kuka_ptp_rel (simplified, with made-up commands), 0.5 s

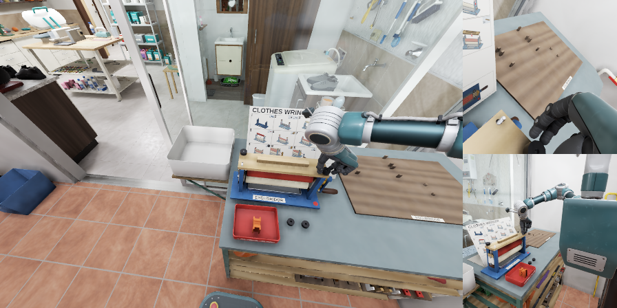R joints 119 46 -128 112 77 -94 136, 508 -256 201, 0 1 -100, 25 -97 -1, 29, tips 14 25 124, 24 67 125, 6 69 126, -10 43 57, -22 41 52. Torso joints 780. Base. Camera 134 8 622, 69 10 -72, 14 -99 0

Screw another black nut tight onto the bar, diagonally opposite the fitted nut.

PTP_REL {A1 -0.13, A2 21.02, A3 3.29, A4 9.87, A5 -16.56, A6 26.43, A7 -54.55}
GRIP(28.8)
SET_index({index_x -1.0, index_y -0.2, index_z 0.0})
SET_middle({middle_x 0.0, middle_y -0.2, middle_z -1.0})
SET_ring({ring_x 0.1, ring_y -2.5, ring_z 4.4})
SET_little({little_x 0.2, little_y -1.0, little_z 4.0})
